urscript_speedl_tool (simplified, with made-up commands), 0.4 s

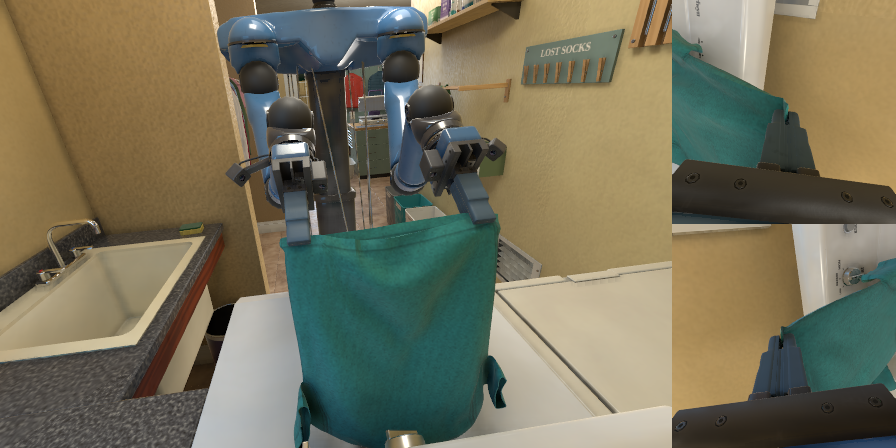R -59 170 349, 9 56 -83, -6 83 55, 3. L 176 169 375, 10 55 -83, 7 -83 -55, 3. Base. Camera 1478, -3 40 91, 100 7 0

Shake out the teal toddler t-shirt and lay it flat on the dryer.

right: speedl(in_tool([0.002, 0.123, -0.042, -0.03, 0.00, -0.01]), a=5)
right: rq_move(247)
left: speedl(in_tool([0.000, -0.123, -0.043, 0.03, 0.01, 0.00]), a=5)
left: rq_move(255)
set_base([0.000, 0.000, 0.000])
